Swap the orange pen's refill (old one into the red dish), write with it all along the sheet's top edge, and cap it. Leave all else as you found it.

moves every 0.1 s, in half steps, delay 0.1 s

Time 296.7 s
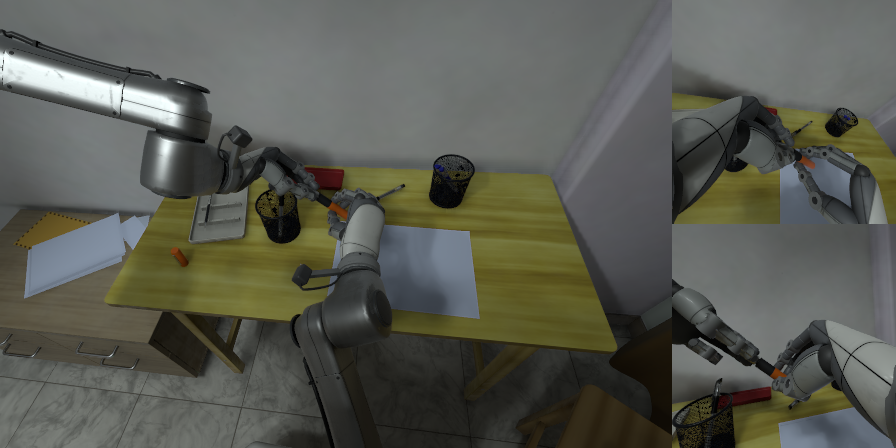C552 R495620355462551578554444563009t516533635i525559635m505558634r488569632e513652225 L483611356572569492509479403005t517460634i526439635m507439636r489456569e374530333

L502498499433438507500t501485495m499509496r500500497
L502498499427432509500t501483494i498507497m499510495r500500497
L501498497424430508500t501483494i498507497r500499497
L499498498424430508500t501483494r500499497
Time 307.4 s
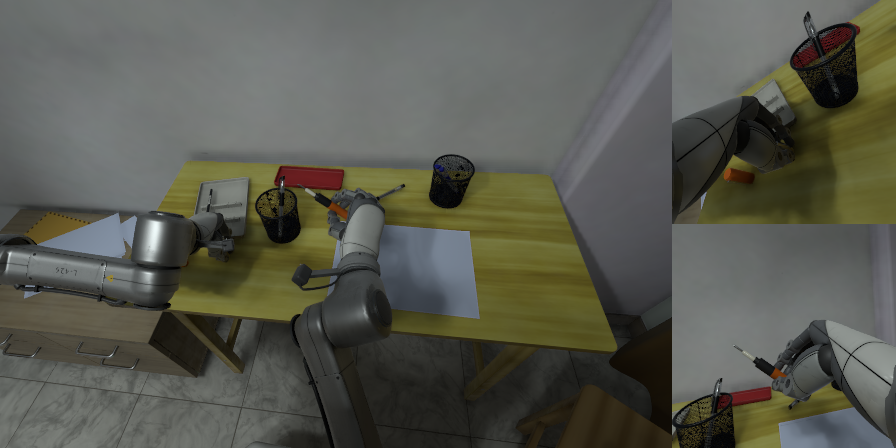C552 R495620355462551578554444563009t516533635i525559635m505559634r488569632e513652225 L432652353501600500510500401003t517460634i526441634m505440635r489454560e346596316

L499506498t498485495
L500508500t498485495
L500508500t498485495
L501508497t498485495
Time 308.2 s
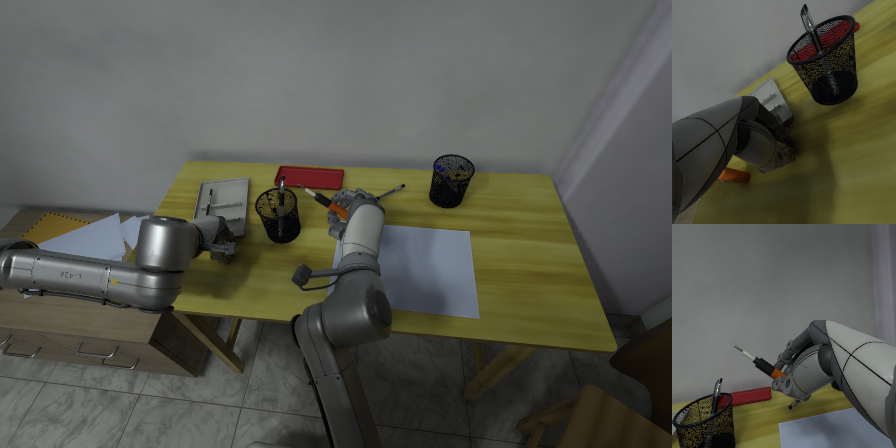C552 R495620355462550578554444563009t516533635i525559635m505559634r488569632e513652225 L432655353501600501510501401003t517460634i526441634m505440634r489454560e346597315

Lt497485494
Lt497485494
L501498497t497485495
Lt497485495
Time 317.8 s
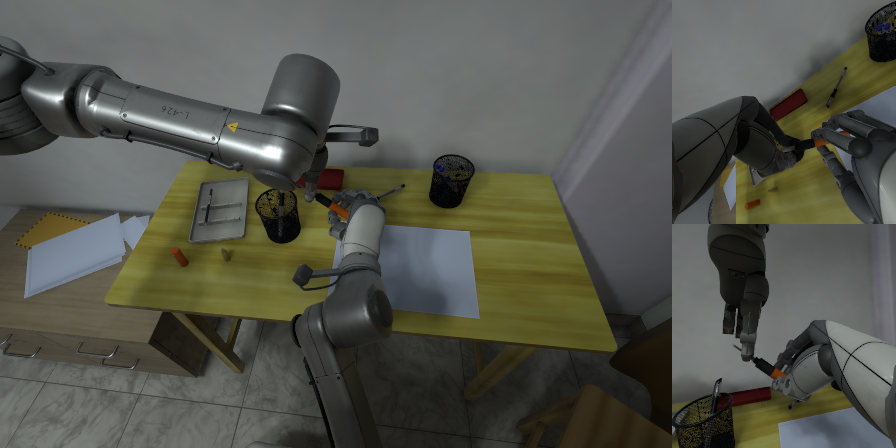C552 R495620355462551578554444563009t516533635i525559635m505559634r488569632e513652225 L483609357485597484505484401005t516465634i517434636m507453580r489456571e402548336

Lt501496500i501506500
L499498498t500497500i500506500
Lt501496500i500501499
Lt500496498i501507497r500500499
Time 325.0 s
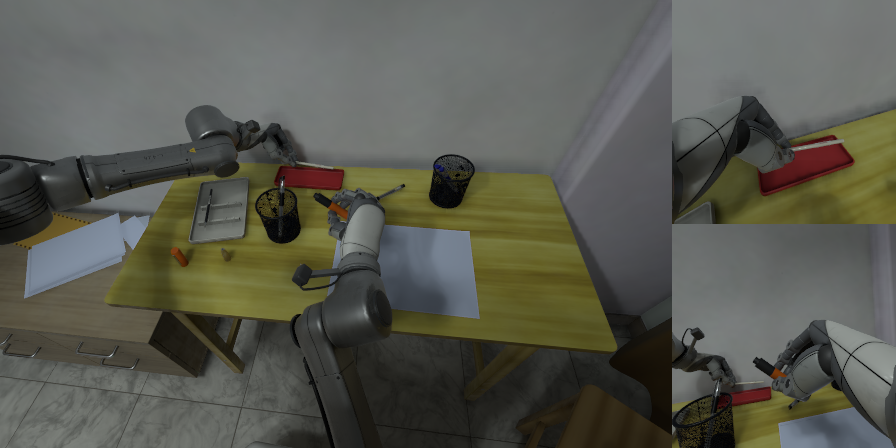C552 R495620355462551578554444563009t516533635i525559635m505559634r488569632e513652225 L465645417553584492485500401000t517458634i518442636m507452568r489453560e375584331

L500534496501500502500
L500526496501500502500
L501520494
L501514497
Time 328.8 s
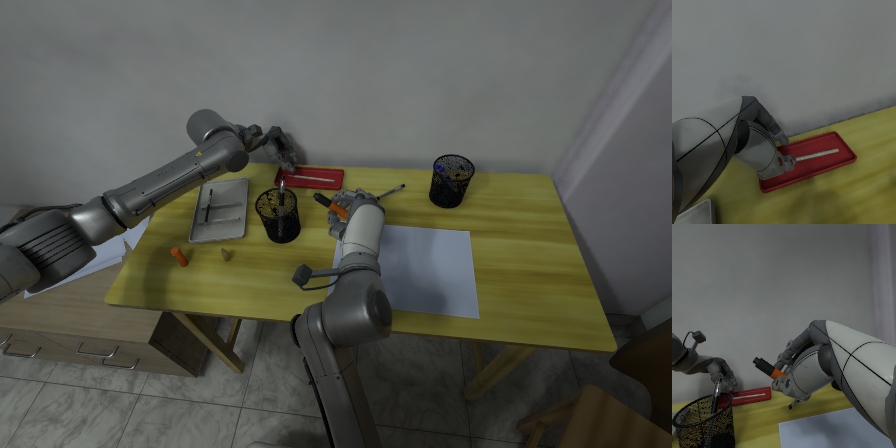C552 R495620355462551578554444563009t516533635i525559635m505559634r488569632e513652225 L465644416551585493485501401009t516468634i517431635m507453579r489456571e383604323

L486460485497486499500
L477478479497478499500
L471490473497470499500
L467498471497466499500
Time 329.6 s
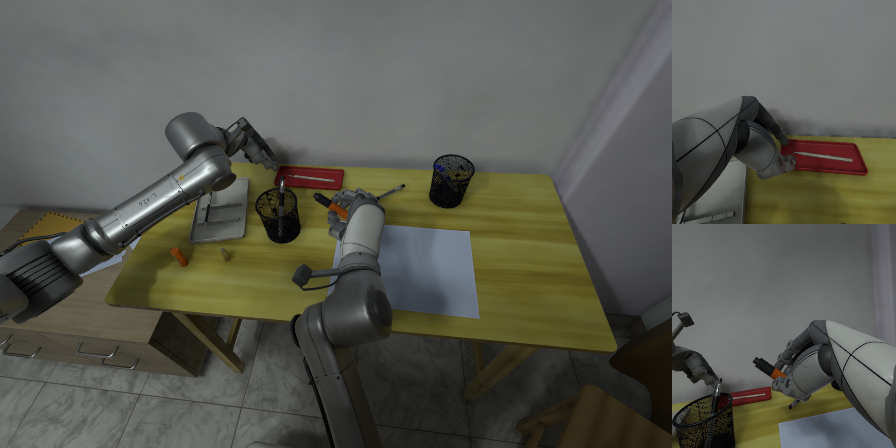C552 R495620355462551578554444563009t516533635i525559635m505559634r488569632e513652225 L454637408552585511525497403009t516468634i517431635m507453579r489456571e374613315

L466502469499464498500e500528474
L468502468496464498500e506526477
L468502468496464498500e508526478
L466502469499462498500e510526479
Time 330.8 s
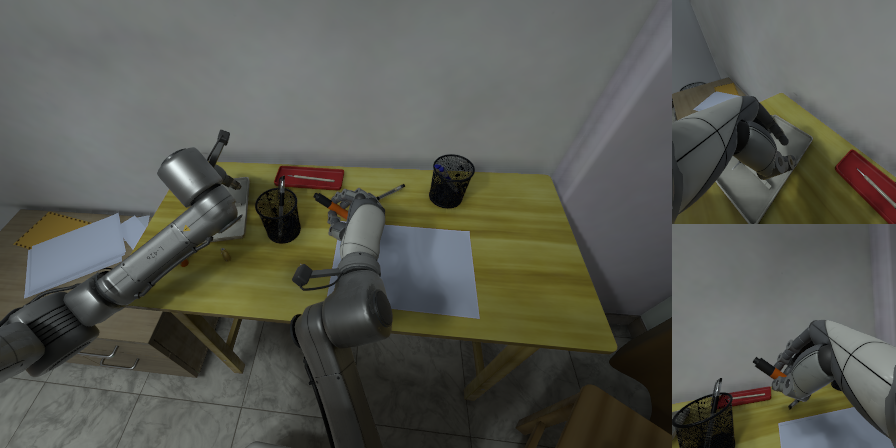C552 R495620355462551578554444563009t516533635i525559635m505559634r488569632e513652225 L431637391534582546588490453009t516468634i517431635m507453579r489456571e378629300

L469502470499464498500e535516480
L469502470499462498500
L469502470499462498500
L470502472499464498500
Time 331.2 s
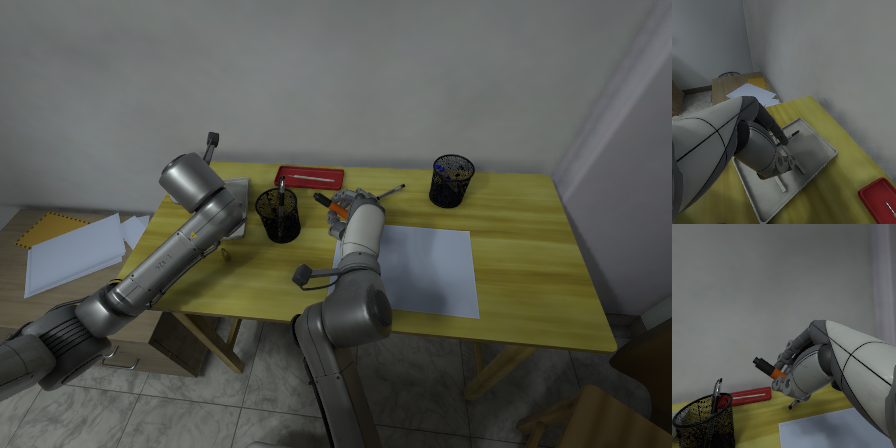C552 R495620355462550578554444563009t516533635i525559635m505559634r488569632e513652225 L423637385522582553597488478009t516468634i517431635m507453579r489456571e383633296

L469502475501464497500e539514482
L472502475501466497500e562520470
L478502476500472500500e569520467
L485502484498480501500e554510477
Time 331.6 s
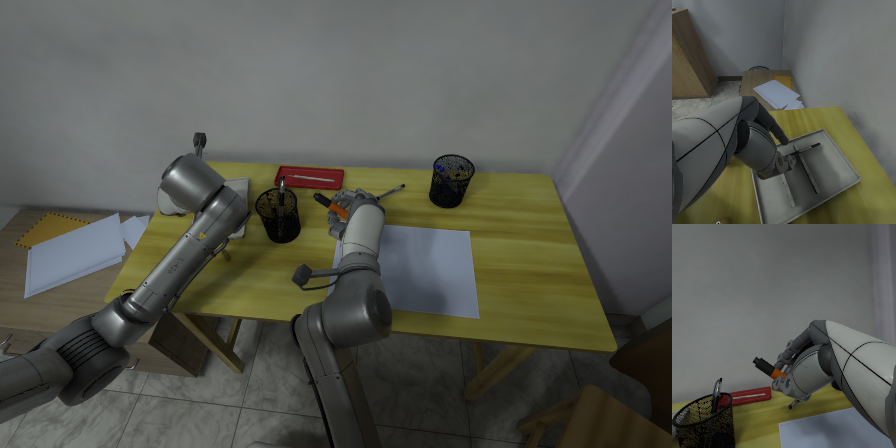C552 R495620355462551578554444563009t516533635i525559635m505559634r488569632e513652225 L416637380510581558599486503009t516468634i517431635m507453579r489456571e391636291

L491504489498488501500e532504487
hold
hold
hold
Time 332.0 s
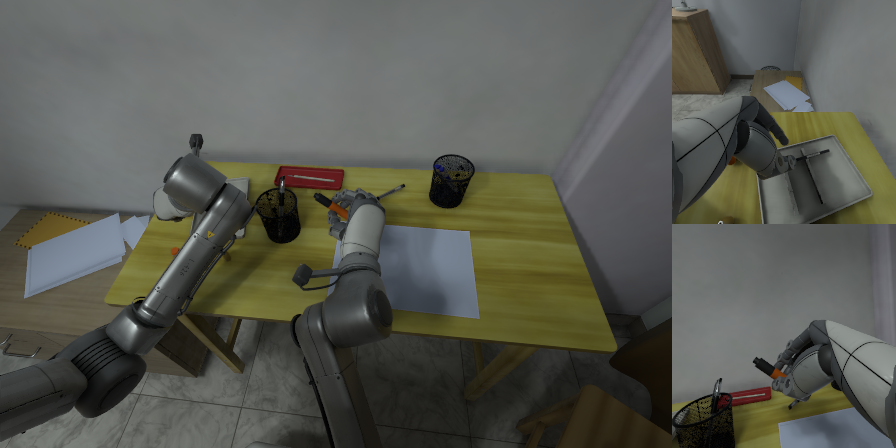C552 R495620355462551578554444563009t516533635i525559635m505559634r488569632e513652225 L414638378505582558599486510009t516468634i517431635m507453579r489456571e399638288

hold
hold
L500498500
L498498501
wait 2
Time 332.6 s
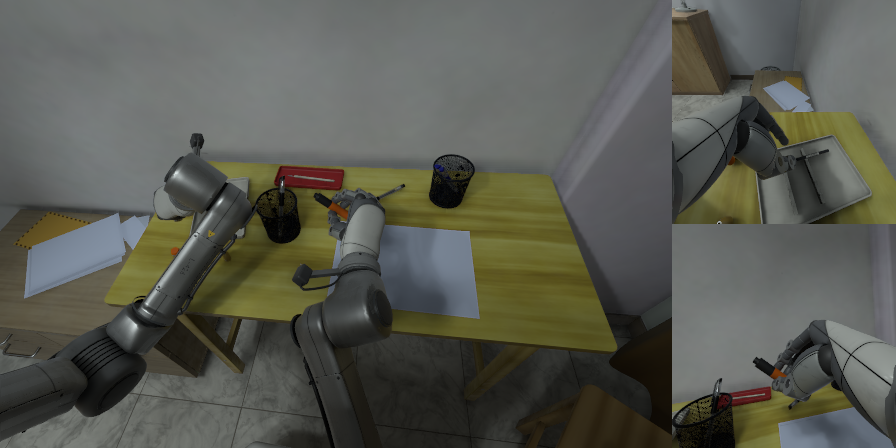C552 R495620355462551578554444563009t516533635i525559635m505559634r488569632e513652225 L414638379505582558599486510009t516468634i517431635m507453579r489456571e399638288

Lt500501500i500499500
L500504500
L500510504t501493498i501507498r500500499
L499520510502500499500t500500501i499500500m500500501r500500501
L498530516t500496499i500503499r500501500
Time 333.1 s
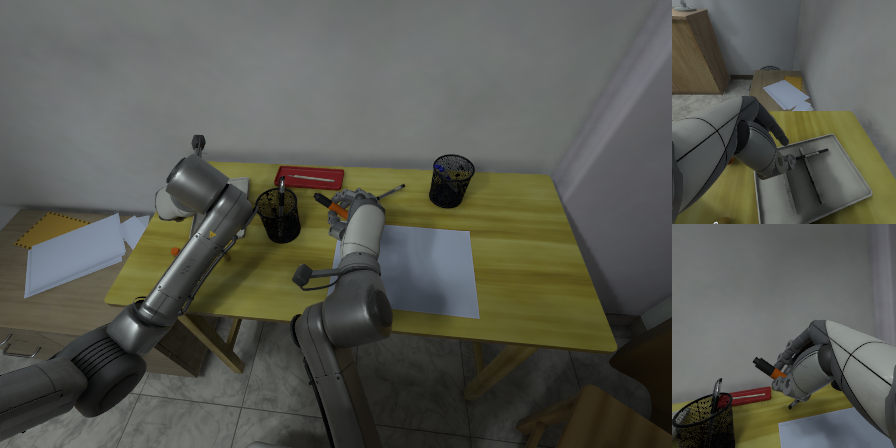C552 R495620355462551578554444563009t516533635i525559635m505559634r488569632e513652225 L414640380505582558599486510005t516465633i517434634m507453580r489456571e399638288

L498536516t501486496i502514496m500500497r500500498
L499536513503500501500t500499500i500499500m499500500r500499500
L500532507t500492498i501506498m500500499r500499499
L499528503t498509503i498491503m500500502r500500501
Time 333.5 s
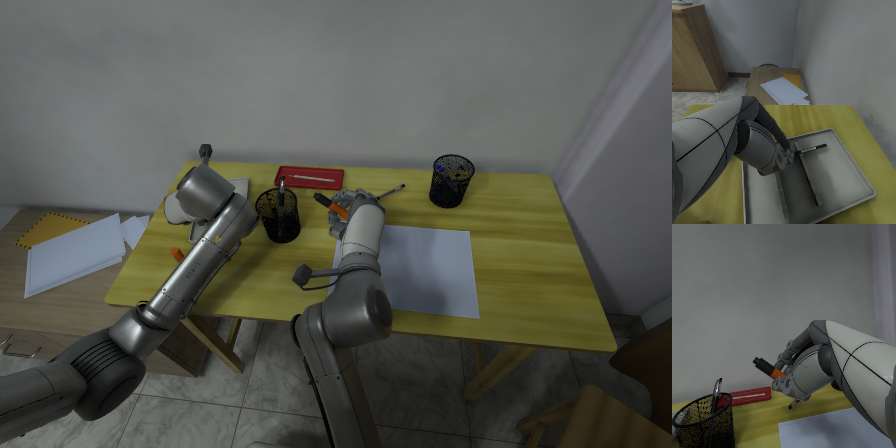C552 R495620355462551578554444563009t516533635i525559635m505559634r488569632e513652225 L414648383505581559599486510000t517459632i518439633m507453579r489456570e399639287

L499522498
L499518498i499493502
L499510498r500500501
L499506498
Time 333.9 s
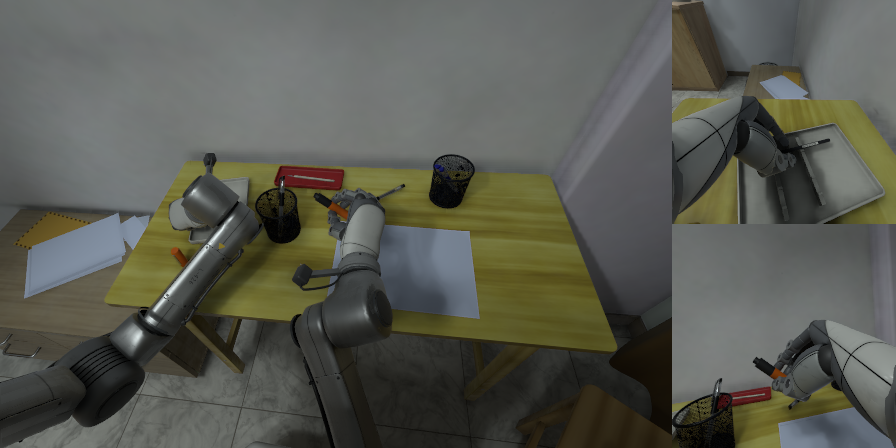C552 R495620355462551578554444563009t516533635i525559635m505559634r488569632e513652225 L414653383505581559599486510007t516466634i517433635m507453580r489456571e399640285

hold
hold
hold
L501498497499498498500t501495500i500503500
Lt501494500i500504500
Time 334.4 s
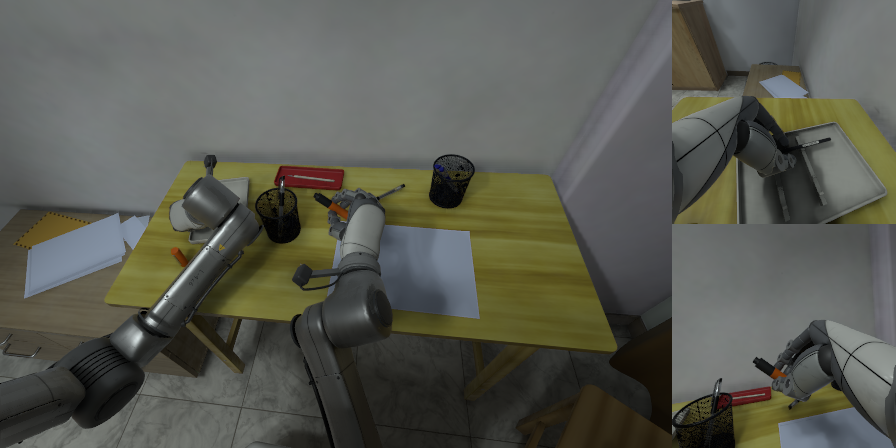C552 R495620355462551578554444563009t516533635i525559635m505559634r488569632e513652225 L414653383505581559599486510007t516466635i517433635m507453580r489456572e398640285

Lt501494500i500504500
Lt501495500i501504500
Lt501495500i501504500
Lt501495500i501504500
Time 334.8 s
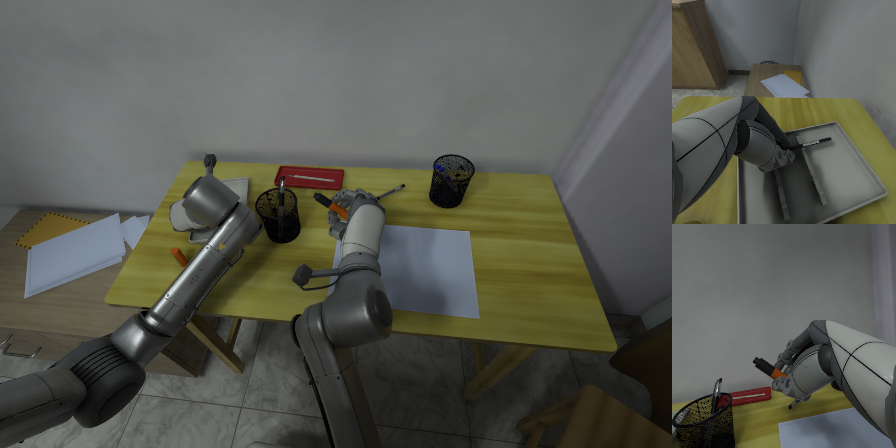C552 R495620355462551578554444563009t516533635i525559635m505559634r488569632e513652225 L414653383505581558598486511000t517459635i517438635m507453580r489456572e399640285

Lt500499500i500501500
Lt501494497i501506497m500500499r500500499
Lt501488495i501512495m500500496r500500497
Lt501484494i502515494
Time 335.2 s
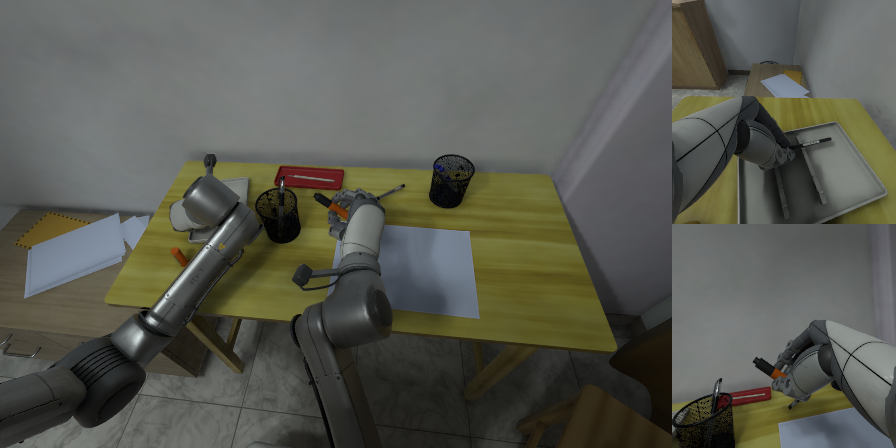C552 R495620355462551578554444563009t516533635i525559635m505559634r488569632e513652225 L414653383505581558598486511000t517458634i518439635m507453580r489456571e399640285

Lt501485495m500500496r500500497
Lt501485495m500500497r500500497
Lt501486495m500500497r500500497
Lt501486495m500500497r500500497
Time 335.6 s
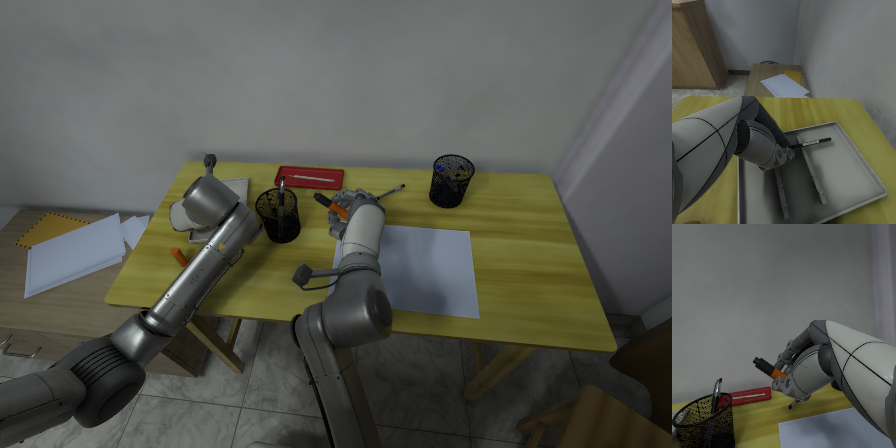C552 R495620355462551578554444563009t516533635i525559635m505559634r488569632e513652225 L414653383505581558598486511000t517456634i517440635m507453575r489456567e399640285

L500496500498500501500t501486495m500500497r500499497
L500490500498502501500t501486495m500500497r500499497
L499482498t501486495m500500497r500499497e492496510
L499470498t501486495m500500497
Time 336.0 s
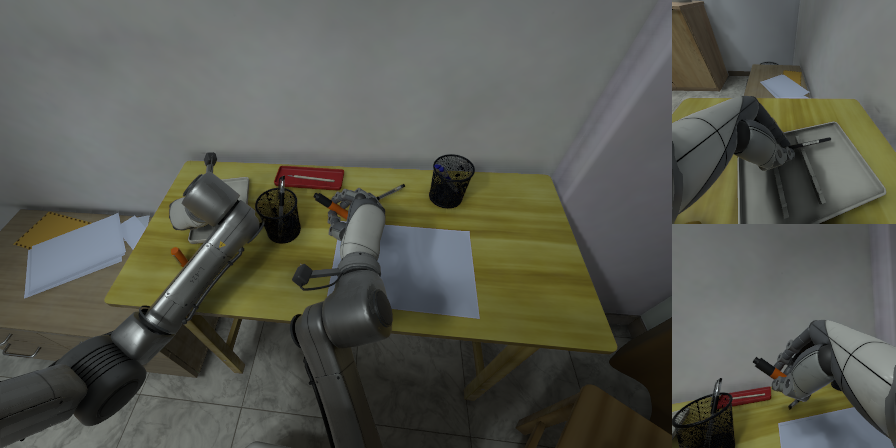C552 R495620355462551578554444563009t516533635i525559635m505559634r488569632e513652225 L414652383505582558598486510000t517456634i517440635m507453571r489455563e399639285

L500456500500502500500t501486495m500499497r500499498
L506446501504504500500t501486495
L512440504508508497500t501486495m500499499r500499499
L523440506512516497500t501486495
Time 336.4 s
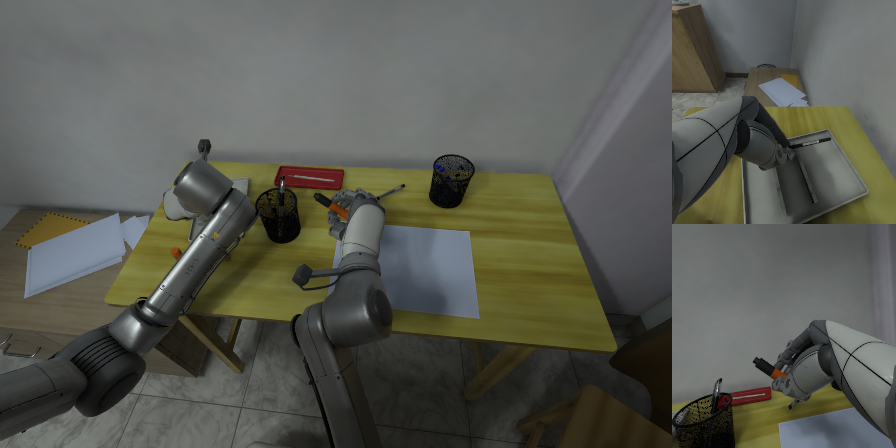C552 R495620355462551578554444563009t516533635i525559635m505559634r488569632e513652225 L415643384507580559599485508000t517456634i517440635m507452568r489454561e399638288

L531442508516522495500t501486495e488496508
L538446507517528494500t501486495
L542448506519532493500t500486495
L544450505517534494500t500486495
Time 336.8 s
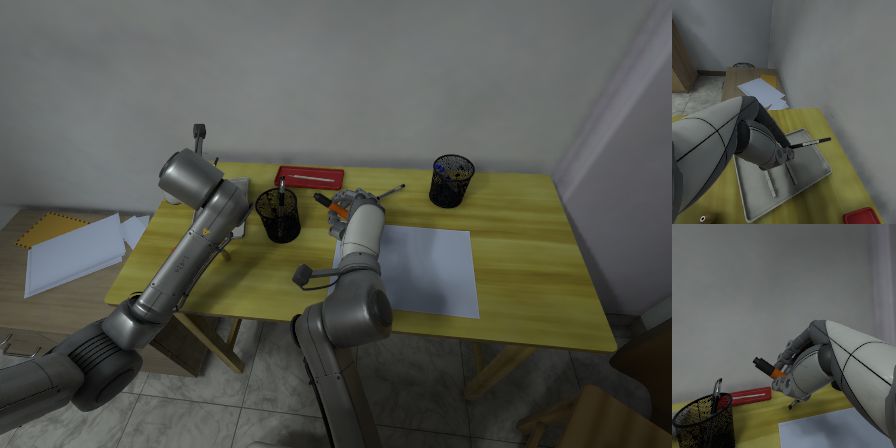C552 R495620355462550578554444563009t516533635i525559635m505559634r488569632e513652225 L422631386521573565598482488000t517456634i517440635m507451568r489454560e397637290

L545450504517536496500t500486495
L545450500516536499500t500486495e470496512
L546452497513536499500t500486495e448486526
L543452493513536501500t500486495e442480532
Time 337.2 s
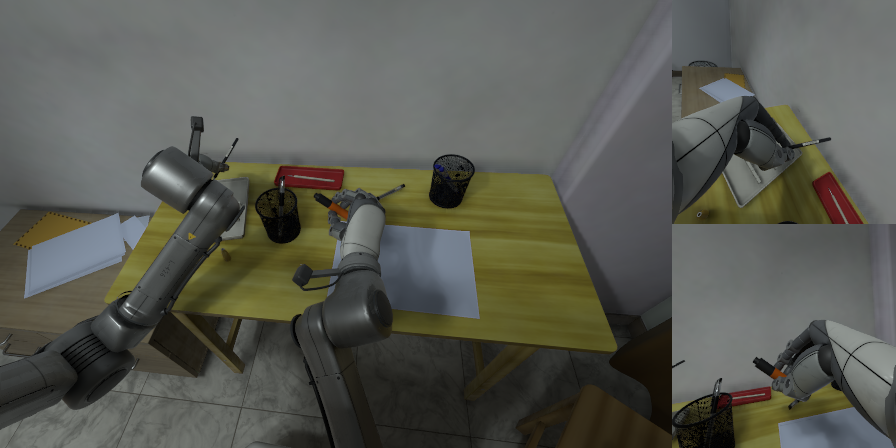C552 R495620355462550578554444563009t516533635i525559635m505559634r488569632e513652225 L433620387540565565591483461000t517456634i517440635m507451568r489454560e393637290

L544454491511538502500t500486495e457482525
L546456487510538505500t500486495e474486519
L545456485509538506500t500486495e481484519
L544458484508536509500t500486495e482482521
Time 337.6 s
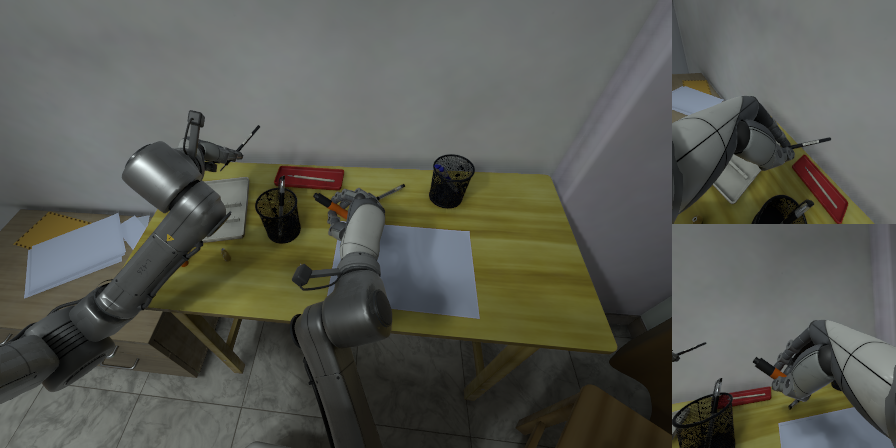C552 R495620355462551578554444563009t516533635i525559635m505559634r488569632e513652225 L444610385555561557577490437000t517456634i517440635m507451568r489454560e385633296

L543460482506536510500t500486495
L544464479506536513500t500486495
L543466477505536516500t500486495
L540468477504534517500t500486495
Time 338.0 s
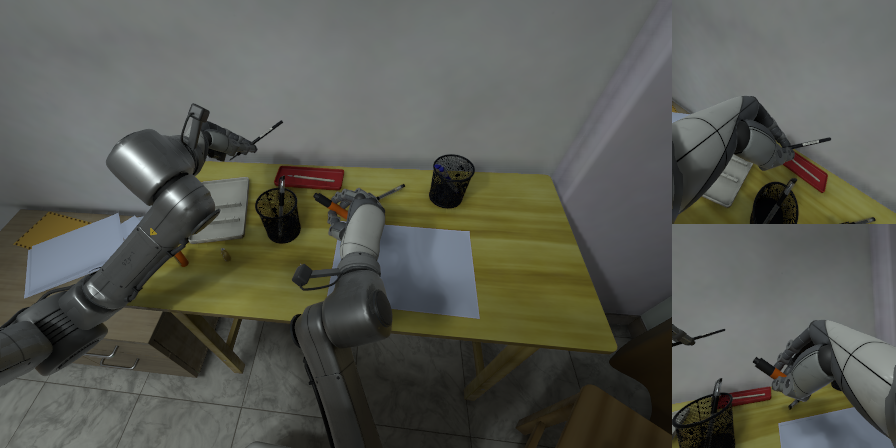C552 R495620355462551578554444563009t516533635i525559635m505559634r488569632e513652225 L454603380562564544558499419000t517456634i517440635m507451568r489454560e382629301

L537470476505532518500t500486495e488468534
L534474476501532521500t500486495e488464536
L533476474501530523500t500486495e485454543
L530476473499528524500t500486495e489450545
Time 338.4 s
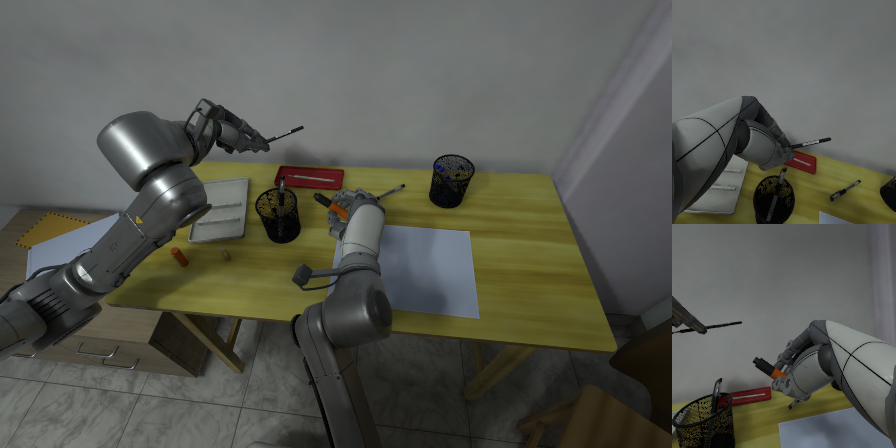C552 R495620355462551578554444563009t516533635i525559635m505559634r488569632e513652225 L462597375561573531537508407000t517456634i517440635m507451568r489454560e380623308

L526480474498526527500t500486495
L523482476495526529500t500486495
L521484477493522530500t500486495
L516486478494518532500t500486495
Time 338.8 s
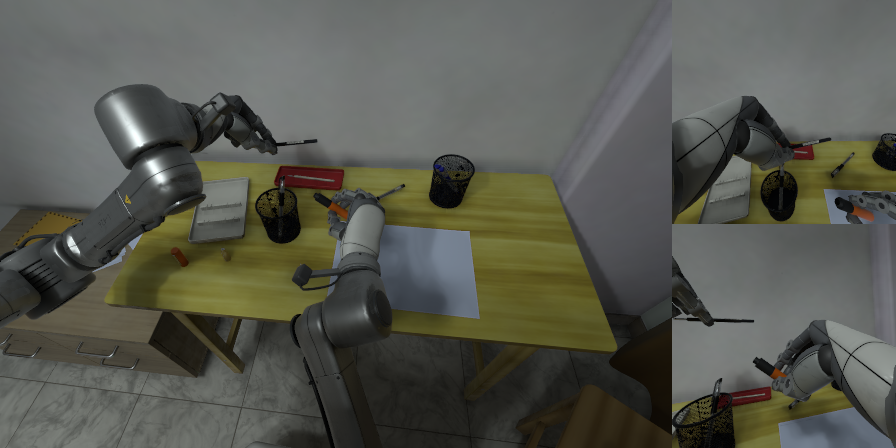C552 R495620355462551578554444563009t516533635i525559635m505559634r488569632e513652225 L467594369549585519516512402000t517456634i517440635m507451568r489454560e380613316

L512486478493516533500t500486495
L508486478491514534500t499486495
L504488481489510535500t499486495e516430540
L499488484488506536500t499486495e505410544
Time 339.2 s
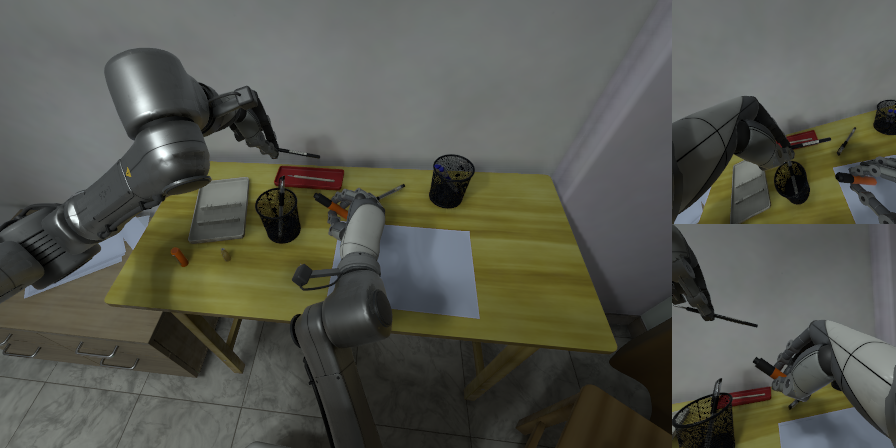C552 R495620355462551578554444563009t516533635i525559635m505559634r488569632e513652225 L469593365528596509503509400000t517456634i517440635m507451568r489454560e385602324

L493486485485502536500t499486495e499398543
L489484486484498534500t499486495e494380542
L486482485484494534500t499486495e489362538
L484482486483492530500t499486495e494364528
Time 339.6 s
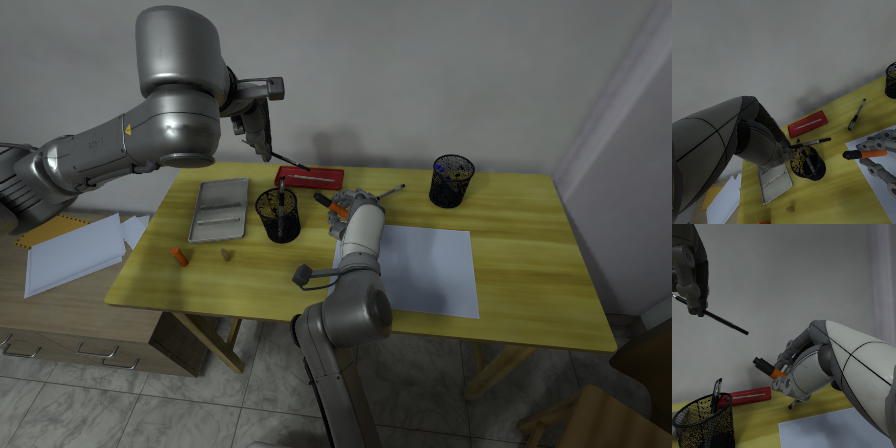C552 R495620355462551578554444563009t516533635i525559635m505559634r488569632e513652225 L466591361502600499502499400000t517457634i517440635m507451568r489454560e385581333

L488486489485490524500t499486495e505388516
L498498489488492518500t499486495e517426508
L508508490491494513500t499486495e524460504
L517516494t499486495e521470503
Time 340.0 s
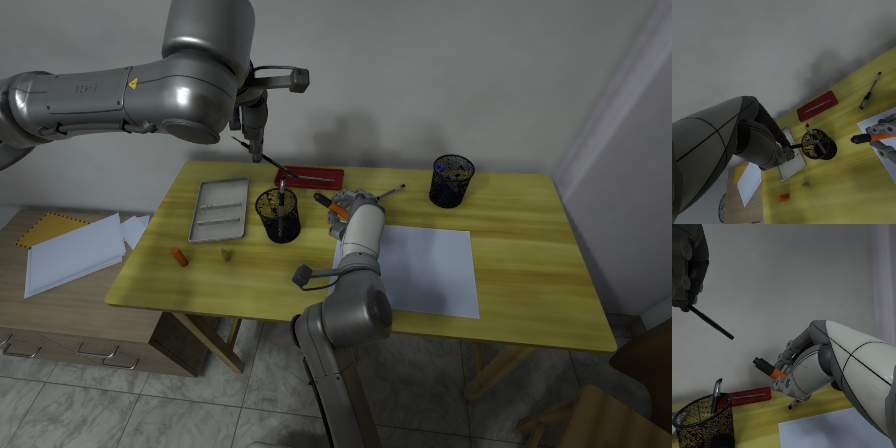C552 R495620355462550578554444563009t516533635i525559635m505559634r488569632e513652224 L464590359485598489509490401000t517457634i517440635m507451568r489454560e386557337

L521518496498498501500t499486495e518474503
L516514495t499486495e512482500
L509508496t499486495e506486501
Lt499486495e500490500
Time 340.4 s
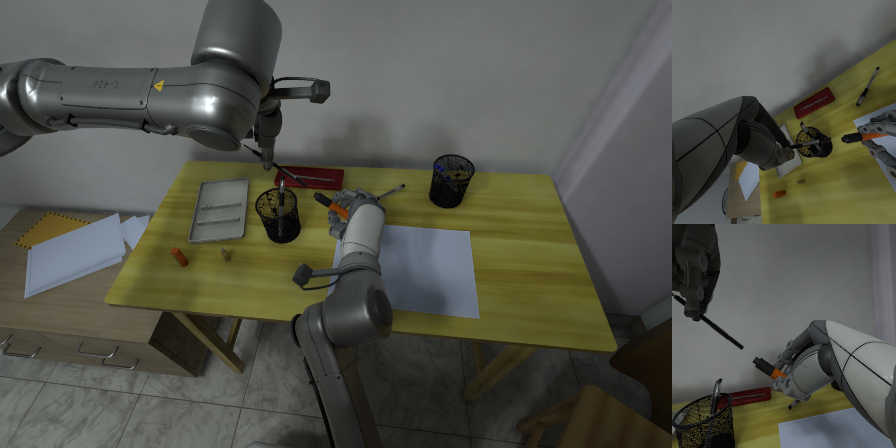C552 R495620355462550578554444563009t516533635i525559635m505559634r488569632e513652225 L468593358484598487511489401000t517457634i517440635m507451568r489454560e389551337

Lt499486495
Lt499486495
Lt499486495
Lt499486495
Lt499486495
Lt499486495
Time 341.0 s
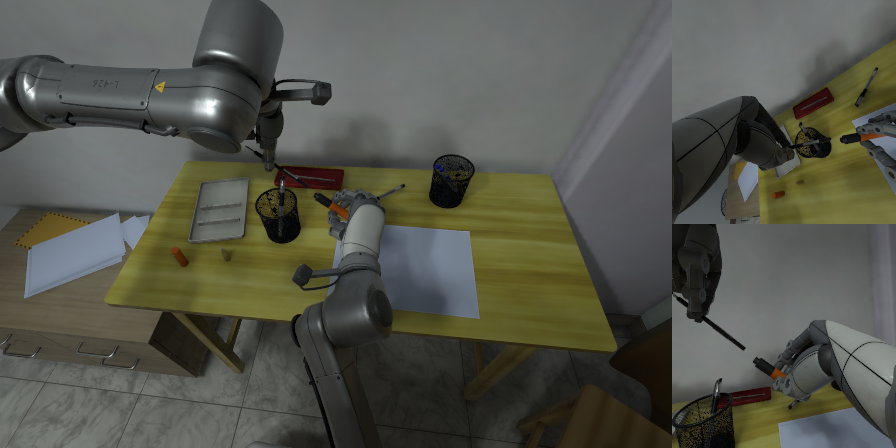C552 R495620355462551578554444563009t516533635i525559635m505559634r488569632e513652225 L468593358484598487511489401000t517457634i517440635m507451568r489454560e389550337

L498498497t499486495
Lt499486495
Lt499486495
Lt498486495
Lt498486495
Li503515494r500502501
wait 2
Lr500502501
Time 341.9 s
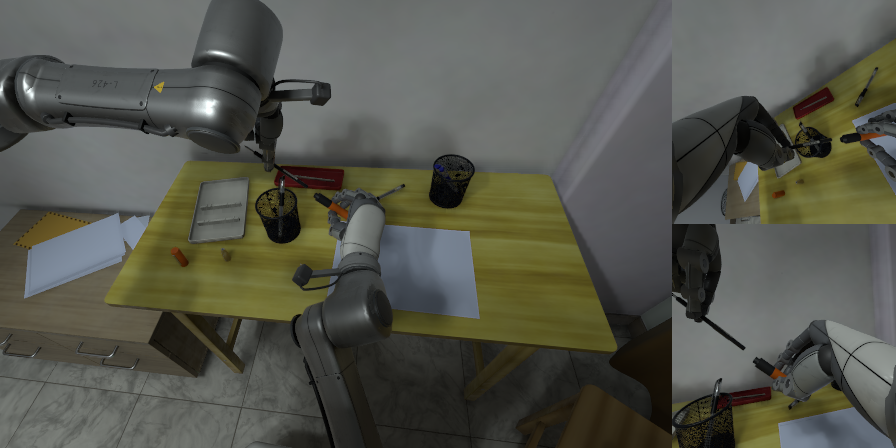C552 R495620355462551578554444563009t516533635i525559635m505559634r488569632e513652225 L468593358484598487511489401000t517457634i518440635m507451568r489455561e389550337

hold
Lr500502501
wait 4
L501500497
L502502496e500488500
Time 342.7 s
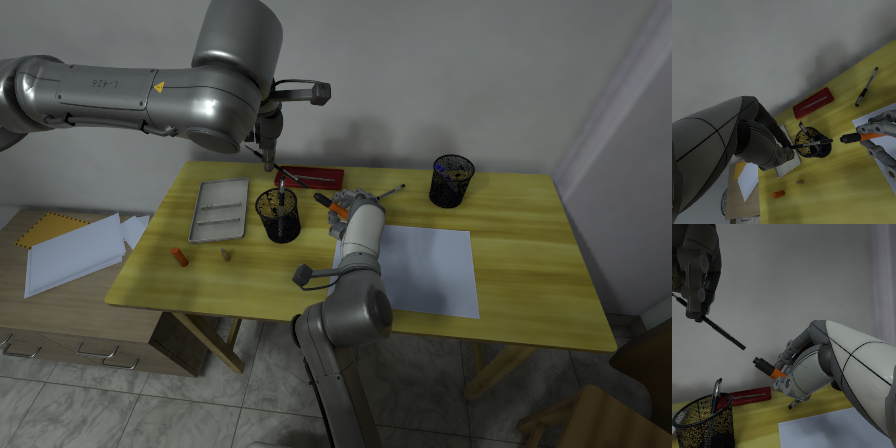C552 R495620355462551578554444563009t516533635i525559635m505559634r488569632e513652225 L468593358484598487511489401000t517457634i518440635m507451568r489458563e389550337

L502506496e502478499
L504508495e504484500
L505510497e504490500
L505510497e509486499
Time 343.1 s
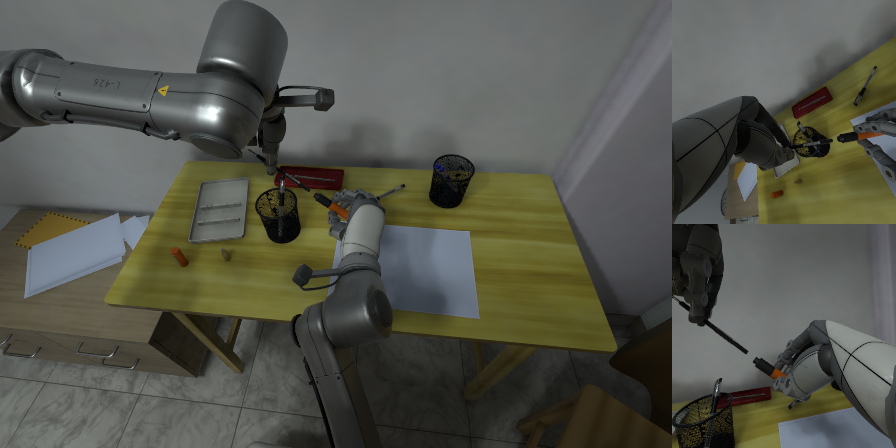C552 R495620355462550578554444563009t516533635i525559635m505559634r488569632e513652225 L469595358484598487511489401000t517457634i518440635m507451568r489458563e390547337

L503508498e502486499
L503500498e502484499
Le502490499
hold
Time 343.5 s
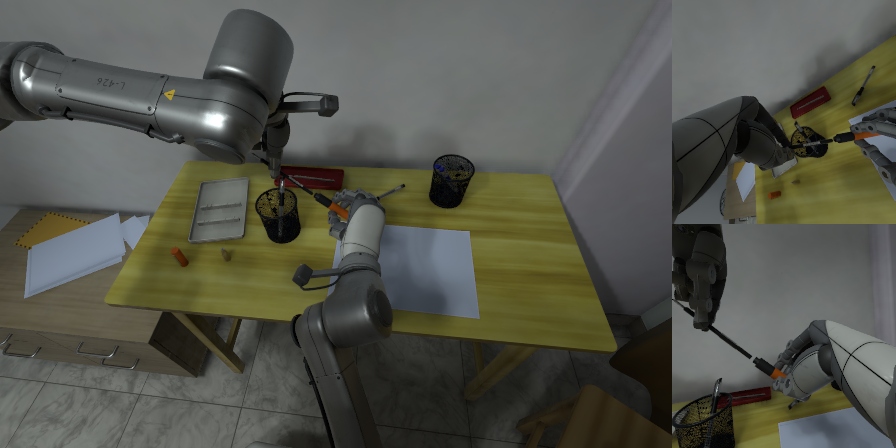C552 R495620355462551578554444563009t516533635i525559635m505559634r488569632e513652225 L470597358484598487511489401000t517457634i518440635m507451568r489458563e391544337

hold
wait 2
L501500497e502488499
Le503480498
L502500499
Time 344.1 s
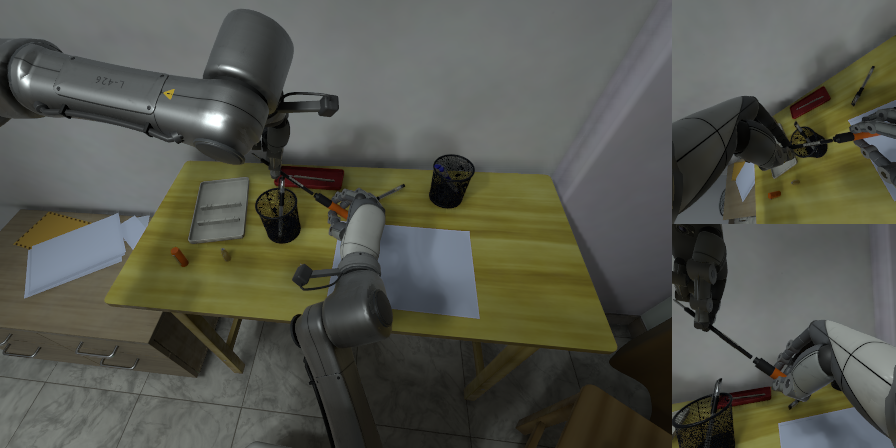C552 R495620355462551578554444563009t516533635i525559635m505559634r488569632e513652225 L470597358484598487511489401000t517457634i518440635m507451568r489458563e391542337

L502500499e506488498
L503502498
L503502498
L505504497
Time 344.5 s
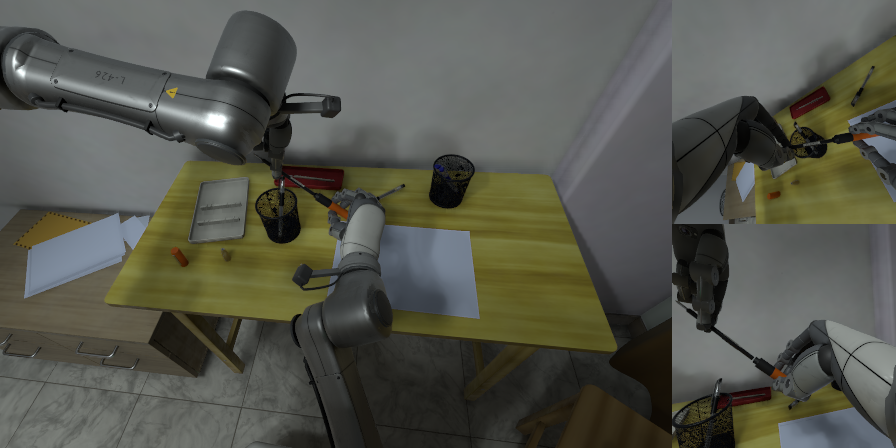C552 R495620355462550578554444563009t516533635i525559635m505559634r488569632e513652225 L470597358484598487511489401000t517457634i518440635m507451568r489458563e391539336

L503504498
L505504497
L506504498
L506504498
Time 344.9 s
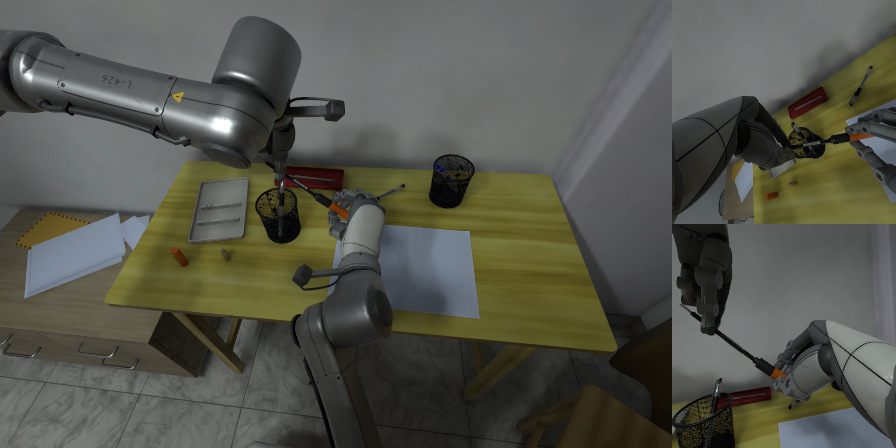C552 R495620355462551578554444563009t516533635i525559635m505559634r488569632e513652225 L472599357484598487511489401000t517457634i518440635m507451568r489458563e393540336

L505504497
L505504497
L503504498
hold
